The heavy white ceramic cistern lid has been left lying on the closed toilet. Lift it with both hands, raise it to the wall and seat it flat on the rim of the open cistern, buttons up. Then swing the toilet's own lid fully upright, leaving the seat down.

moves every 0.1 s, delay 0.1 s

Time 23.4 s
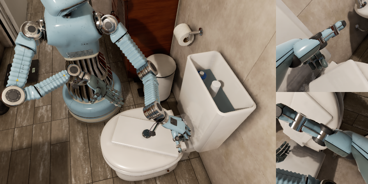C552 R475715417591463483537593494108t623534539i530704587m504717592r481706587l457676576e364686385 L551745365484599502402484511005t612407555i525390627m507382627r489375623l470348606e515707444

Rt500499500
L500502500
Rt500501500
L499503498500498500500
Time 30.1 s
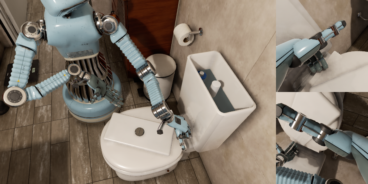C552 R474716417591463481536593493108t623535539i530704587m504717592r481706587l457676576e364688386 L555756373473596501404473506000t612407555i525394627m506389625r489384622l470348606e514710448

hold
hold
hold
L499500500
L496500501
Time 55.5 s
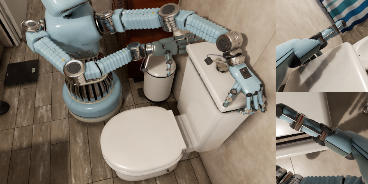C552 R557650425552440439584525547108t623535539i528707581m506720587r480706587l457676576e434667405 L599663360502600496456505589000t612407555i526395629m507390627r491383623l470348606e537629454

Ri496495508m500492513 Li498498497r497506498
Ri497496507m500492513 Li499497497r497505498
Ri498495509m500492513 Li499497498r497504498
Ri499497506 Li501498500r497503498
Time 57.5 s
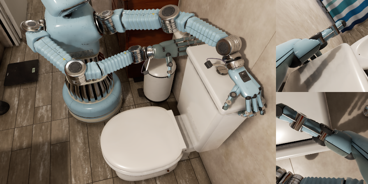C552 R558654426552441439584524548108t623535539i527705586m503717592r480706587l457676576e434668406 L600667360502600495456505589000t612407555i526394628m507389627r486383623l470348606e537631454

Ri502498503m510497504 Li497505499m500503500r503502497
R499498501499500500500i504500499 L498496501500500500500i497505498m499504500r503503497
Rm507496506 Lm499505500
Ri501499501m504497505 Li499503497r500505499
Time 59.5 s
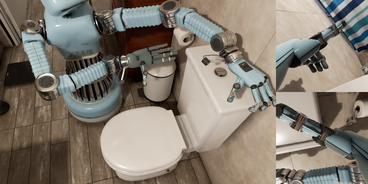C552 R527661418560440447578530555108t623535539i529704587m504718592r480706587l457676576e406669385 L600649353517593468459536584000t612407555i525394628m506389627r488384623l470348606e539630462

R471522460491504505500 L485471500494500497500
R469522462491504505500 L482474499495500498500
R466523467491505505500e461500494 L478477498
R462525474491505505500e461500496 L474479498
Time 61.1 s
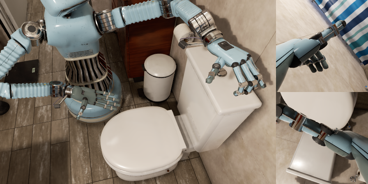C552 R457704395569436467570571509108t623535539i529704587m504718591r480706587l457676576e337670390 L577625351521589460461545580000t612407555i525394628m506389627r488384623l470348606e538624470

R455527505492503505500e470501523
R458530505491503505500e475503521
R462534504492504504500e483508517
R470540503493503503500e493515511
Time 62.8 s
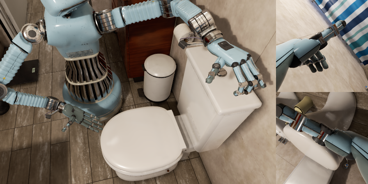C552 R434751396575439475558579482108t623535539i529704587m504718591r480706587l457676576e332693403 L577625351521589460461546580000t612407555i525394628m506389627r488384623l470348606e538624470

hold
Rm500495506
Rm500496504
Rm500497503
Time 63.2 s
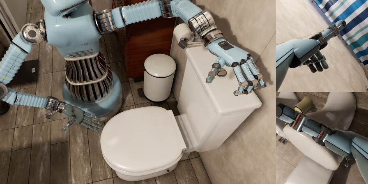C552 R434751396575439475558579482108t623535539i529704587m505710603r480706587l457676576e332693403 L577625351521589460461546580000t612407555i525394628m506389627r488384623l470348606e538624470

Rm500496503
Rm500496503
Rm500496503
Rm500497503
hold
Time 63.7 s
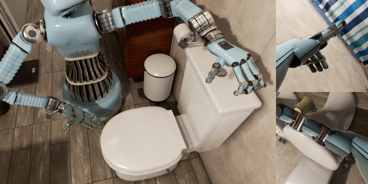C552 R434751396575439475558579482108t623535539i529704587m505703609r480706587l457676576e332693403 L577625351521589460461546580000t612407555i525394628m506389627r488384623l470348606e538624470

hold
R500500499
R501500497500499500500
R502499495500498500500
R502499494500498500500
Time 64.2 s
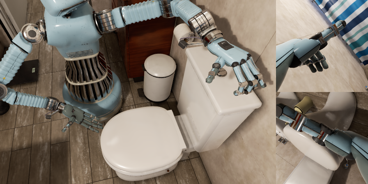C552 R434751395575439476559579482108t623535539i529704587m505701611r480706587l457676576e332692402 L577625351521589460461546580000t612407555i525394628m506389627r488384623l470348606e538624470

R501500494500498500500
R501500495500498500500
R502500495500498500500
R502500495500498501500
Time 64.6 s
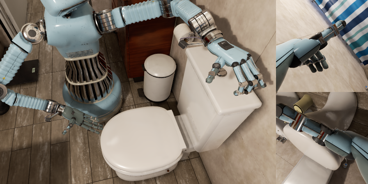C552 R435751393576439478559579484108t623535539i529704587m505701611r480706587l457676576e333691401 L577625351521589460461546580000t612407555i525394628m506389627r488384623l470348606e538624470

R502499495500497500500
R502499494
R502500494500498500500
R502500495500498500500
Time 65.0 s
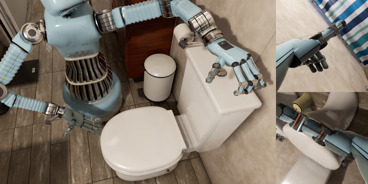C552 R436751391577439481560579486108t623535539i529704587m505701611r480706587l457676576e335690399 L577625351521589460461546580000t612407555i525394628m506389627r488384623l470348606e538624470

R501500495499498500500
R501499495499498500500
R502499494500498500500
R502500494500498501500
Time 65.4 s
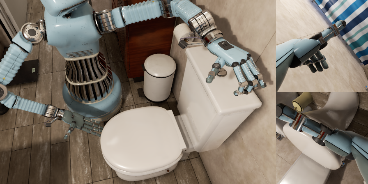C552 R437751389577439484560579488108t623535539i529704587m505701611r480706587l457676576e336689397 L577625351521589460461546580000t612407555i525394628m506389627r488384623l470348606e538624470

R502500494500497501500
R502500495
R502499495500498500500
R501499495500498500500
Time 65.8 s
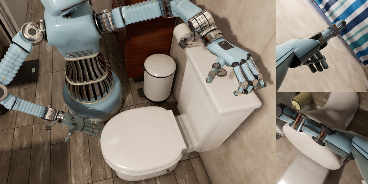C552 R438751386578439487560579490108t623535539i529704587m505701611r480706587l457676576e338687395 L577625351521589460461546580000t612407555i525394628m506389627r488384623l470348606e538624470

R502499494500498499500m501499499
R503499494499498499500m502499499
R500499501500501500500m504500499
Rm507501499
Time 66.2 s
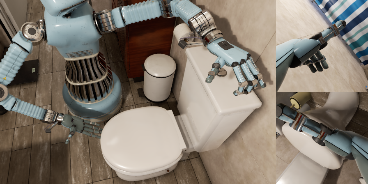C552 R438751384579440489560580493108t623535539i529704587m503700611r480706587l457676576e339686394 L577625351521589460461546580000t612407555i525394628m506389627r488384623l470348606e538624470

R500500502499501499500m508501500
Rm505500501
Rm501499503
Rm496500502
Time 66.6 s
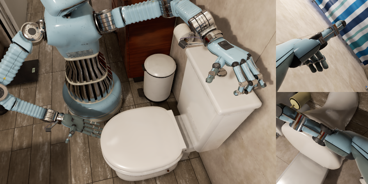C552 R438751385579440488560580493108t623535539i529704587m510700611r480706587l457676576e339686394 L577625351521589460461546580000t612407555i525394628m506389627r488384623l470348606e538624470

R501498498498500499500m492500501
R501491496498495499500m490501499
R502484495498489499500m490501497
R504478496498491499500m494499498
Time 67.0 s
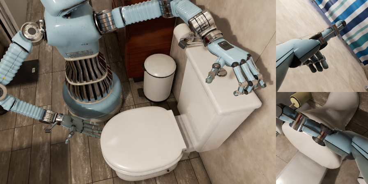C552 R438749384580440493560580495108t623535539i529704587m502704608r480706587l457676576e339684393 L577625351521589460461546580000t612407555i525394628m506389627r488384623l470348606e538624470

R507474499m500497501
R509472501500500497500m507492508
R510472501500500496500m510490511
R512471501500500495500m510490510
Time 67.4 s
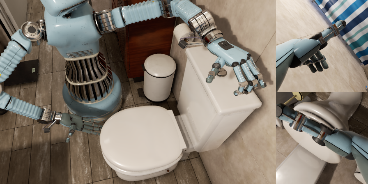C552 R441739384579439498561579497108t623535539i529704587m503705605r480706587l457676576e338676391 L577625351521589460461546580000t612407555i525394628m506389627r488384623l470348606e538624470

R513467500500500495500m509491509
R511464501499498495500m505493508
R509461501499497494500m499497506e499481496
R510459501500497493500m492497506e500480496
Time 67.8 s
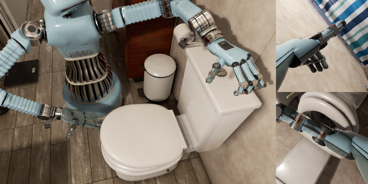C552 R445724384576435499565576498108t623535539i529704587m512699612r480706587l457676576e336671390 L577625351521589460461546580000t612407555i525394628m506389627r488384623l470348606e538624470

R512458502500497493500m490498504e500482497
R514458503500497493500m490497503
R516459504500497493500m490497501
R519460505500496493500m491500498
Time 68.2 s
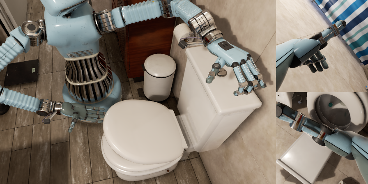C552 R450706385571430502570571500108t623535539i529704587m504703610r480706587l457676576e336662389 L577625351521589460461546580000t612407555i525394628m506389627r488384623l470348606e538624470

R520462505500496493500m495500498
R522464505501496494500m501498501
R525465505501496494500m507495505e516492491
R527466506501496494500m510490510e519494490
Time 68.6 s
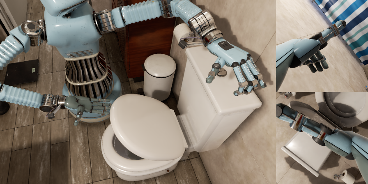C552 R459690387565424506575566504108t623535539i529704587m502705605r480706587l457676576e338657387 L577625351521589460461546580000t612407555i525394628m506389627r488384623l470348606e538624470

R528467505501497493500m510489510e521496490
R530469504501497494500m509489510e523497490
R532470505501497495500m503492508
R534472506500497496500m496496506
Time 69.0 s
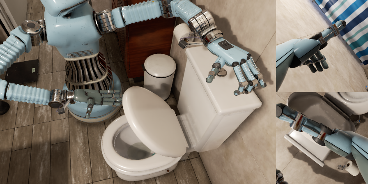C552 R472676389559420508580560509108t623535539i529704587m512698613r480706587l457676576e347654383 L577625351521589460461546580000t612407555i525394628m506389627r488384623l470348606e538624470

R535474506500497496500m490498504
R536476507501498496500m490501500 L500499501
R538479507501498497500m490505496e535499493
R539481507501497497500m491508491e538497494
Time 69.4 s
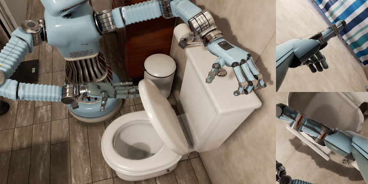C552 R487665392554417510582555512108t623535539i529704587m504698615r480706587l457676576e360654379 L577625351521589460461546580000t612407555i525394628m506389627r488384623l470348606e538624470

R540483508501497497500m495508491e539499496
R541486507501497498500m502504494 L499500500
R542488507501497498500m510501496 L499499500
R543490508501498498500m510499500
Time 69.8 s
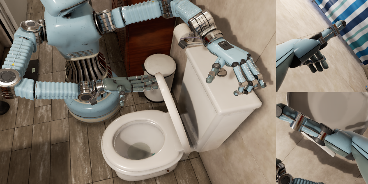C552 R505657395550414513584552517108t623535539i529704587m499706605r480706587l457676576e377653378 L577625351521589460461546580000t612407555i525394628m506389627r488384623l470348606e538624470

R543492508501499498500m510493506
R540495508501500498500m508491509e540504508
R537497508501501498500m505493508e537504510 L500499501
R532499507501501498500m498497506
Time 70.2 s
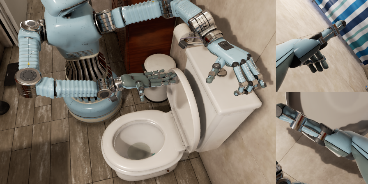C552 R524654399546412513586548519108t623535539i529704587m512698611r480706587l457676576e396655380 L577625351521589460461546580000t612407555i525394628m506389627r488384623l470348606e538624470

R526501505m490497505
R519501503m490500502
R513501503m490504496
R508501502m492509490
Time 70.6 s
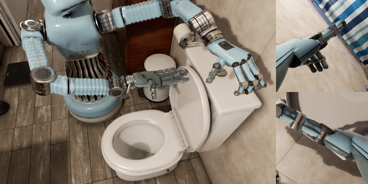C552 R534654402545411512586546519108t623535539i529704587m503696616r480706587l457676576e408657385 L577625351521589460461545580000t612407555i525394628m506389627r488384623l470348606e538624470

R506500501500500500500m496508491
Rm504506492
Rm510502496
Rm510497502
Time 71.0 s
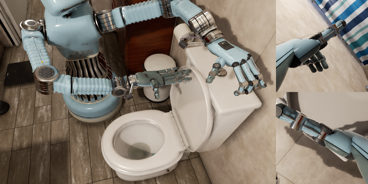C552 R537654402545411512586546519108t623535539i529704587m501705606r480706587l457676576e411657386 L577625351521589460461546580000t612407555i525394628m506389627r488384623l470348606e538624470

Rm504496505
Rm499496505
R502500501
R504500501
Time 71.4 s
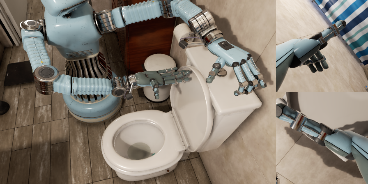C552 R537654402545411512586547519108t623535539i529704587m507701610r480706587l457676576e411657386 L577625351521589460461546580000t612407555i525394628m506389627r488384623l470348606e538624470

R505500502
R499499501m499500500
Rm500502499
hold
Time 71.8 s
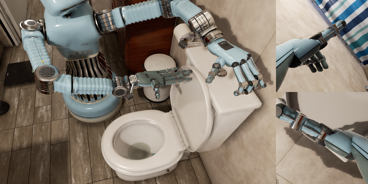C552 R537654402545412512586547519108t623535539i529704587m505700611r480706587l457676576e411657386 L577625351521589460461546580000t612407555i525394628m506389627r488384623l470348606e538624470

hold
R500499500m501500500
Rm500499500
R499499501
R493497501
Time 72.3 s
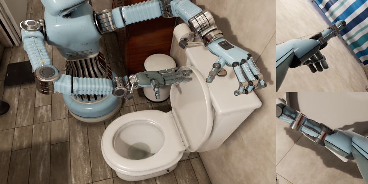C552 R537654402545412512586547519108t623535539i529704587m505701611r480706587l457676576e411657386 L577625351521589460461546580000t612407555i525394628m506389627r488384623l470348606e538624470

R484496500
R472494500
R463492500m500501500 L499499501
R460491500
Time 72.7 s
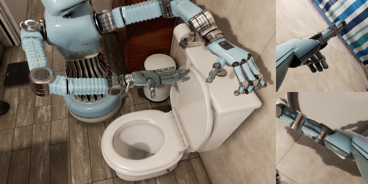C552 R531653402545412512586547519108t623535539i529704587m505700611r480706587l457676576e405657383 L577625351521589460461546580000t612407555i525394628m506389627r488384623l470348606e538624470

R459491500e462493490
R459491500e462491492
R460490501e462492495 L499499500
R466492501e467494497
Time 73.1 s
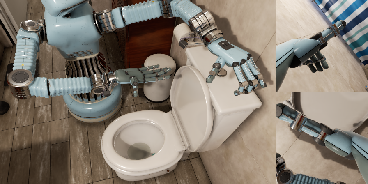C552 R513649402546412512586547519108t623535539i529704587m505701611r480706587l457676576e387655378 L577625351521589460461545580000t612407555i525394628m506389627r488384623l470348606e538624470

R475494500e476495499
R486497500
hold
R499499501500500499500
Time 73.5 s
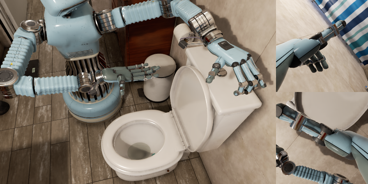C552 R502647401546412512586547519108t623535539i529704587m505701611r480706587l457676576e376652378 L577625351521589460461546580000t612407555i525394628m506389627r488384623l470348606e538624470

hold
hold
hold
hold
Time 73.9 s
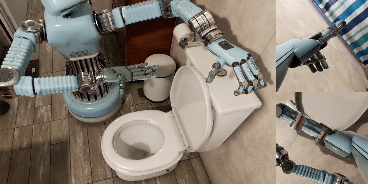C552 R502647402545411512586546519108t623535539i529704587m505701611r480706587l457676576e376653378 L577625351521589460461546580000t612407555i525394628m506389627r488384623l470348606e538624470

hold
hold
hold
hold
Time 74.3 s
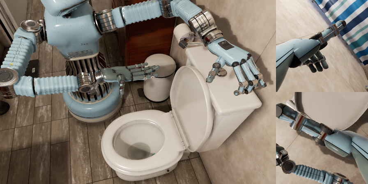C552 R502647402545411512586546519108t623535539i529704587m505701611r480706587l457676576e376653378 L577625351521589460461546580000t612407555i525394628m506389627r488384623l470348606e538624470

hold
hold
hold
hold
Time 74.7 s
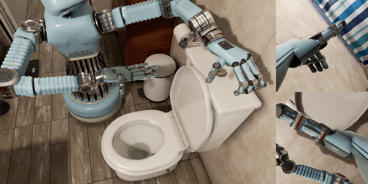C552 R502647402545411512586546519108t623535539i529704587m505701611r480706587l457676576e376653378 L577625351521589460461546580000t612407555i525394628m506389627r488384623l470348606e538624470

done
